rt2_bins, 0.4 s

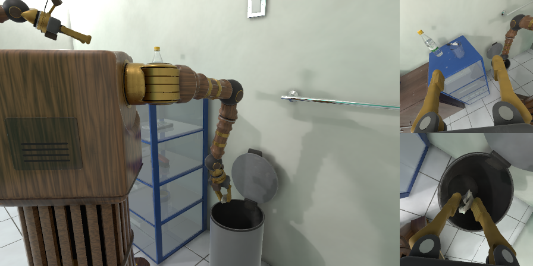R 365 -475 419, 25 -28 -93, -53 -84 12, 23. L 369 71 1091, 48 -80 -36, -87 -48 -8, 100. Camera -634 -311 994, 96 -5 -26, -5 -100 0

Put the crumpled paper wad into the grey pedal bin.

0 117 103 65 123 130 142 255 128 128 128 128 128 128 0
